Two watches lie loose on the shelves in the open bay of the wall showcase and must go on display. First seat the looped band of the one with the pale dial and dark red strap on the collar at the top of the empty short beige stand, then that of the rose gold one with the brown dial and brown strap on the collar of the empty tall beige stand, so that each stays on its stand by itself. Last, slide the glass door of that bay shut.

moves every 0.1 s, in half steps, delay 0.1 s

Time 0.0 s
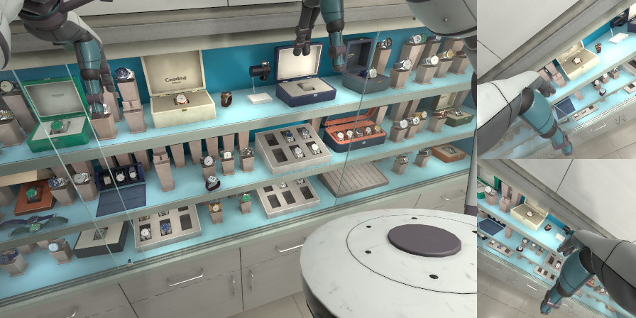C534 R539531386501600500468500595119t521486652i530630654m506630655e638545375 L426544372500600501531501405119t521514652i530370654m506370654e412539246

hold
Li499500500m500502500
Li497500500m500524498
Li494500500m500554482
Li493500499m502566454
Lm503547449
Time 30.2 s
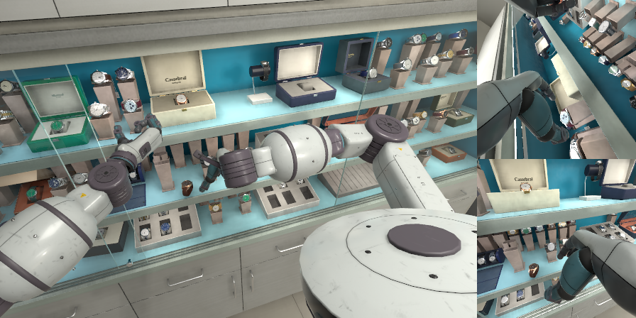C534 R472626408447581523526490596053t521508654i521608655m508555593e602594408 L418586416445487582417513446052t521492653i521392655m509446593e379607255

R554404474 L531562478476492468500
R555402476 L529558483476492470500
R554402474e547442478 L528558487476492470500
R554402474e555418464 L527554491476492470500
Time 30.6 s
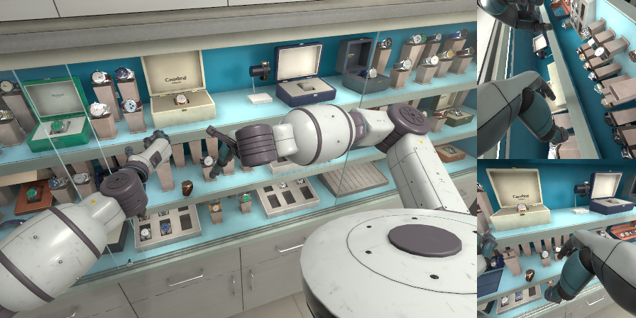C534 R483607403447582522526491596053t521508654i521608655m508555593e611584404 L424599412440512579424522439053t521492653i521392655m509446593e379605256

R554402472e558416459 L524554496476490468500
R554402472e552432462 L522552500476490468500
R554404474498500498500 L519552505476492468500
R553406477 L516550511476492470500e504486534
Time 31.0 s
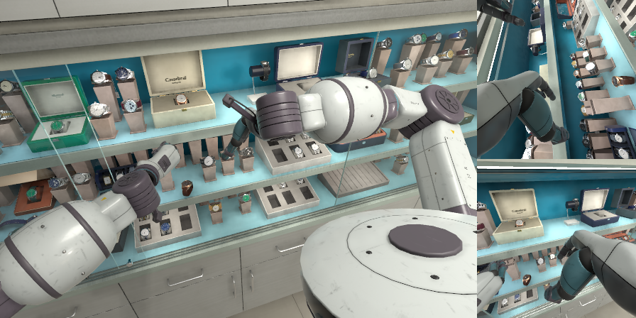C534 R492590399447582523526490596053t521508654i521608655m508555593e619572398 L428610411440534573432527432053t521492653i521392655m509446593e380603259

R547416480 L515550516476492470500e505486538
R542430483 L515550518476490470500e506488544
R528450487 L514546520476490468500e505486542
R519468491 L512548524476492468500
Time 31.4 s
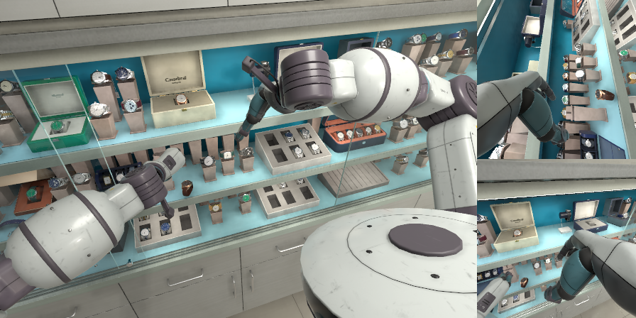C534 R502573394447582522526491596053t521508654i521608655m508555593e626565393 L432621413446557562442528424053t521492653i521392655m509446593e380600266

R508482497 L509544531478492469500
L507550531478490469500
L508548535478490469500
L509548537478492467500
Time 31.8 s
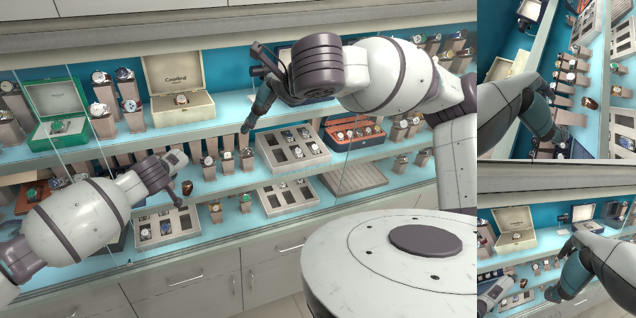C534 R505569393448582522526491596053t521508654i521608655m508555593e628563392 L435632418459578547455527415053t521492653i521392655m509446593e382597277

L507548539478492467500e509502549
L505550542478492469500
L504552546478490469500
L505550552478490469500
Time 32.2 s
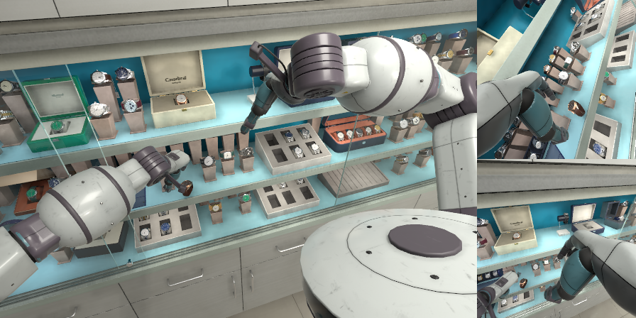C534 R505569393448582522526491596053t521508654i521608655m508555593e628563392 L437642425473590533464522410053t521492653i521392655m509446593e384597285

L505550554478492469500
L505550554481492471500
L504544546483492474500
L503536538486494480500
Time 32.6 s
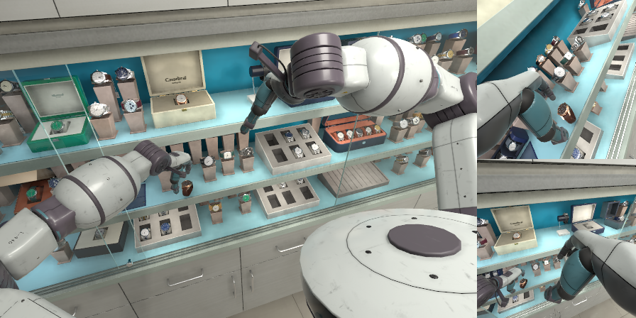C534 R505569393448582522526491596053t521508654i521608655m508555593e628563392 L439653436494599516475514404053t521492653i521392655m509446593e388598300

L501522526492496487500
L500514514497498492500
L501504504499498496500
L500500500
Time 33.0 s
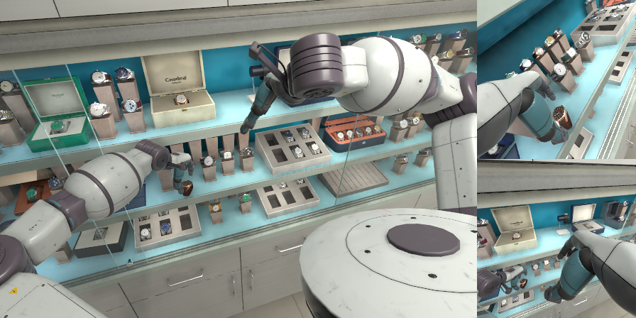C534 R504569393448582522526491596053t521508654i521608655m508555593e628563392 L439658440502599510478510403053t521492653i521392655m509446593e390599304

hold
hold
hold
L498516500e496510501
L496530501500498502500e496516503
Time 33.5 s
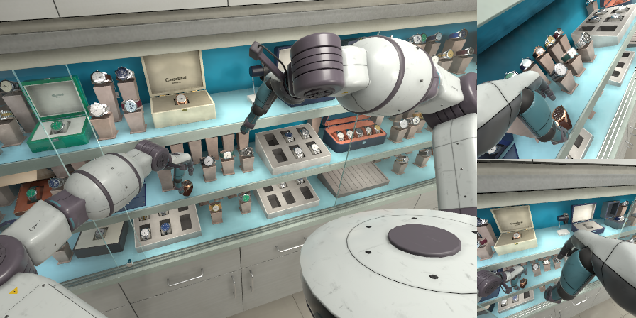C534 R504569393448582522526491596053t521508654i521608655m508555593e628563392 L439658440503599510478511403053t521492653i521392655m509446593e390600304

L496540501
L498534500
L500526500
L500518498
